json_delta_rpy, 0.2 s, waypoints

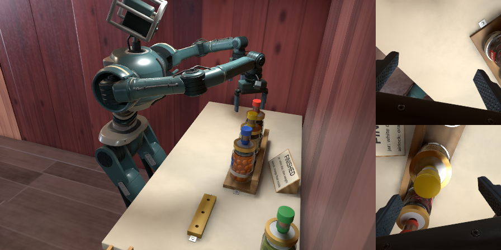R 527 65 283, 1 0 -100, -83 -56 0, 110. L 404 381 279, 0 0 -100, 64 -77 0, 110. Base. Camera 653 -1095 791, -29 83 -47, 94 34 2

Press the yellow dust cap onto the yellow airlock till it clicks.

{"right": {"position": {"x": -36.3, "y": -16.8, "z": 11.0}, "rotation": {"roll": 0.0, "pitch": 0.1, "yaw": 0.0}}, "left": {"position": {"x": 0.0, "y": -0.3, "z": 0.1}}}
